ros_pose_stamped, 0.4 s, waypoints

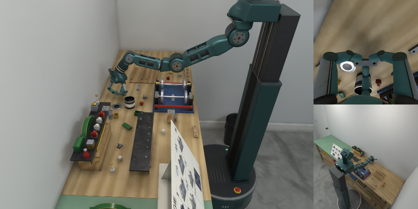R 710 8 33, 0 0 -100, -97 -22 0, 22, tips 0 -18 135, 15 8 135, -19 11 136. Base. Camera 447 1264 854, 3 -81 -58, -100 -4 1
pose: {position: {x: 0.7103, y: 0.0080, z: 0.0328}, orientation: {x: -0.782, y: 0.623, z: 0.001, w: 0.000}}
gripper: {position: 0.0216}
thumb: {thumb_x: 0.0000, thumb_y: -0.0183, thumb_z: 0.1350}
index: {index_x: 0.0147, index_y: 0.0085, index_z: 0.1352}
middle: {middle_x: -0.0191, middle_y: 0.0110, middle_z: 0.1364}
base: {forward: 0.0000, left: 0.0000, turn_left: 0.000}

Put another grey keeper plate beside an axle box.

pose: {position: {x: 0.7101, y: 0.0081, z: 0.1414}, orientation: {x: -0.782, y: 0.623, z: 0.001, w: 0.000}}
gripper: {position: 0.0070}
thumb: {thumb_x: 0.0000, thumb_y: -0.0168, thumb_z: 0.1335}
index: {index_x: 0.0106, index_y: 0.0062, index_z: 0.1323}
middle: {middle_x: -0.0113, middle_y: 0.0071, middle_z: 0.1325}
